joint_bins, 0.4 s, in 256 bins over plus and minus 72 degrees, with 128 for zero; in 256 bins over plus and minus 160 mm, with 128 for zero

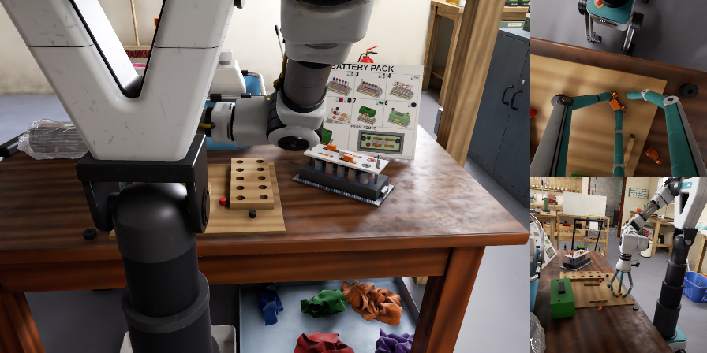R joints 42 3 -86 91 40 -93 10, 403 151 21, 4 -3 -100, 25 97 -2, 34, tips 0 -23 200, 22 12 199, -19 12 200. Torso joints 480. Base. Camera -447 -154 596, 88 2 -47, 3 -100 0

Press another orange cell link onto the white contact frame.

128 128 128 128 128 128 128 72 128 125 128 135 133 129 124 130 128 128 128 128 128
